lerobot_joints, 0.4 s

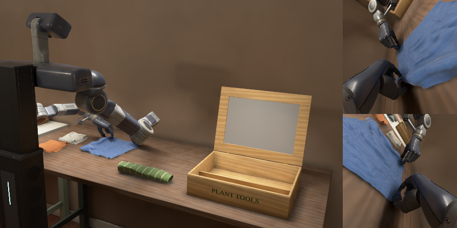R joints 18 56 -59 43 90 -53 -88, 655 -53 845, 33 14 -93, 11 98 18, 16, tips 15 25 125, 15 69 126, 6 45 72, -10 40 64, -22 40 56. L joints 28 56 -58 42 93 -60 -97, 655 151 844, 33 -13 -93, -13 97 -19, 19, tips 15 -24 124, 15 -71 126, 6 -45 72, -10 -41 63, -21 -39 59. Torso joints 604. Base. Camera -1009 -1137 1538, 86 44 -25, 46 -89 2
{"right_j1.pos": 18.1, "right_j2.pos": 55.7, "right_j3.pos": -59.0, "right_j4.pos": 43.1, "right_j5.pos": 90.2, "right_j6.pos": -52.8, "right_j7.pos": -88.1, "right_grip.pos": 17, "right_thumb_x.pos": 15.2, "right_thumb_y.pos": 25.5, "right_thumb_z.pos": 124.7, "right_index_x.pos": 15.2, "right_index_y.pos": 68.8, "right_index_z.pos": 125.6, "right_middle_x.pos": 6.5, "right_middle_y.pos": 44.8, "right_middle_z.pos": 72.1, "right_ring_x.pos": -10.2, "right_ring_y.pos": 40.4, "right_ring_z.pos": 64.1, "right_little_x.pos": -22.0, "right_little_y.pos": 39.9, "right_little_z.pos": 56.3, "left_j1.pos": 28.1, "left_j2.pos": 55.7, "left_j3.pos": -57.6, "left_j4.pos": 41.8, "left_j5.pos": 93.0, "left_j6.pos": -60.2, "left_j7.pos": -97.0, "left_grip.pos": 19, "left_thumb_x.pos": 15.1, "left_thumb_y.pos": -24.0, "left_thumb_z.pos": 124.4, "left_index_x.pos": 15.2, "left_index_y.pos": -70.8, "left_index_z.pos": 125.6, "left_middle_x.pos": 6.3, "left_middle_y.pos": -44.5, "left_middle_z.pos": 71.8, "left_ring_x.pos": -10.0, "left_ring_y.pos": -40.7, "left_ring_z.pos": 63.3, "left_little_x.pos": -21.3, "left_little_y.pos": -38.7, "left_little_z.pos": 59.2, "t1.pos": 603.8, "forward.pos": 0.0, "left.pos": 0.0, "turn_left.pos": 0.0}

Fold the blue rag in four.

{"right_j1.pos": 17.6, "right_j2.pos": 56.1, "right_j3.pos": -58.6, "right_j4.pos": 42.1, "right_j5.pos": 90.6, "right_j6.pos": -53.0, "right_j7.pos": -88.7, "right_grip.pos": 16, "right_thumb_x.pos": 15.0, "right_thumb_y.pos": 25.9, "right_thumb_z.pos": 124.4, "right_index_x.pos": 15.3, "right_index_y.pos": 67.8, "right_index_z.pos": 125.6, "right_middle_x.pos": 6.5, "right_middle_y.pos": 43.5, "right_middle_z.pos": 73.6, "right_ring_x.pos": -10.2, "right_ring_y.pos": 40.4, "right_ring_z.pos": 65.5, "right_little_x.pos": -21.4, "right_little_y.pos": 39.7, "right_little_z.pos": 58.5, "left_j1.pos": 28.9, "left_j2.pos": 56.9, "left_j3.pos": -59.1, "left_j4.pos": 40.2, "left_j5.pos": 95.6, "left_j6.pos": -60.6, "left_j7.pos": -98.8, "left_grip.pos": 19, "left_thumb_x.pos": 15.1, "left_thumb_y.pos": -23.8, "left_thumb_z.pos": 124.5, "left_index_x.pos": 15.3, "left_index_y.pos": -69.7, "left_index_z.pos": 125.4, "left_middle_x.pos": 6.3, "left_middle_y.pos": -44.0, "left_middle_z.pos": 73.4, "left_ring_x.pos": -10.0, "left_ring_y.pos": -40.6, "left_ring_z.pos": 66.0, "left_little_x.pos": -20.6, "left_little_y.pos": -38.7, "left_little_z.pos": 59.9, "t1.pos": 604.2, "forward.pos": 0.0, "left.pos": 0.0, "turn_left.pos": 0.0}
